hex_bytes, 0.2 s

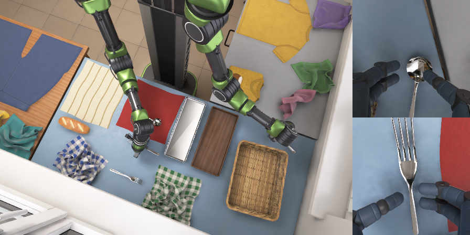R -174 1255 134, 0 100 0, 45 0 89, 20, tips 0 -19 129, 12 18 130, -12 18 130. L 555 1232 205, 0 100 0, 73 0 69, 36, tips 0 27 145, 12 -26 147, -12 -26 147. Base. Camera 1268, 1 97 23, 100 -1 0

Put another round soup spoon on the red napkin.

80A7FD82E800800800D6D8008008008008008008008008007F47FD811800800800B78800800800800800800800800800800800800
